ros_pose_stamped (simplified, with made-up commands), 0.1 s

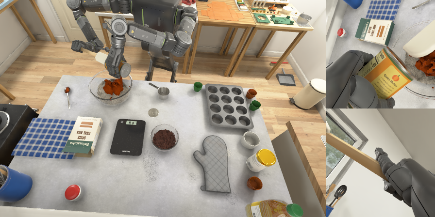R 503 -299 258, 98 4 -17, 18 -2 98, 0, tips 65 98 76, 23 44 58, 5 45 53, -13 42 47, -28 38 45. L 523 2 281, -26 16 -95, -89 34 30, 57, tips 17 -10 124, 20 -84 124, 4 -81 126, -13 -82 121, -28 -87 110. Base. Camera 1067 416 865, -55 -17 -82, -35 94 4
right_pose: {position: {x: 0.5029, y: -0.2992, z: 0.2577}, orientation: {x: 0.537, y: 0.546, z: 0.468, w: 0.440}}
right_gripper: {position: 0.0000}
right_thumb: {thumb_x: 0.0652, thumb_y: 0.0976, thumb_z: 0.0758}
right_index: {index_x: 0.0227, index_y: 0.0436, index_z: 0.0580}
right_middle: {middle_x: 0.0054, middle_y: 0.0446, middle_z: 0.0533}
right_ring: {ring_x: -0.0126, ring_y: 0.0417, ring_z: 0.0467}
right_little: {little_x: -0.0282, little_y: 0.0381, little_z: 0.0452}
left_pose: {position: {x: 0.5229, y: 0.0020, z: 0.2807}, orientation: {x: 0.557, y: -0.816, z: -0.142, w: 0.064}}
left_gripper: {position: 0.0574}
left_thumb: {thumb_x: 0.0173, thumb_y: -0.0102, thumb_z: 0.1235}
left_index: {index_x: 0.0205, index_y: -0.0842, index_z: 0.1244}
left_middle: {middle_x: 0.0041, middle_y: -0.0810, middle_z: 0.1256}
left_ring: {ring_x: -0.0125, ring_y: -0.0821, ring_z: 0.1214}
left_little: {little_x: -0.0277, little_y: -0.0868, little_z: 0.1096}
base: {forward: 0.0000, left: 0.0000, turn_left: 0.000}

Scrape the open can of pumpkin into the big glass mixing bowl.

right_pose: {position: {x: 0.5034, y: -0.3036, z: 0.2704}, orientation: {x: 0.483, y: 0.504, z: 0.504, w: 0.508}}
right_thumb: {thumb_x: 0.0643, thumb_y: 0.0952, thumb_z: 0.0794}
right_index: {index_x: 0.0233, index_y: 0.0451, index_z: 0.0565}
right_middle: {middle_x: 0.0055, middle_y: 0.0467, middle_z: 0.0532}
right_ring: {ring_x: -0.0125, ring_y: 0.0432, ring_z: 0.0467}
right_little: {little_x: -0.0281, little_y: 0.0379, little_z: 0.0450}
left_pose: {position: {x: 0.5199, y: 0.0024, z: 0.2833}, orientation: {x: 0.555, y: -0.802, z: -0.192, w: 0.108}}
left_gripper: {position: 0.0428}
left_thumb: {thumb_x: 0.0189, thumb_y: -0.0502, thumb_z: 0.1145}
left_index: {index_x: 0.0203, index_y: -0.0604, index_z: 0.1214}
left_middle: {middle_x: 0.0038, middle_y: -0.0697, middle_z: 0.1234}
left_ring: {ring_x: -0.0126, ring_y: -0.0777, ring_z: 0.1208}
left_little: {little_x: -0.0277, little_y: -0.0845, little_z: 0.1101}
base: {forward: -0.0001, left: 0.0000, turn_left: 0.000}
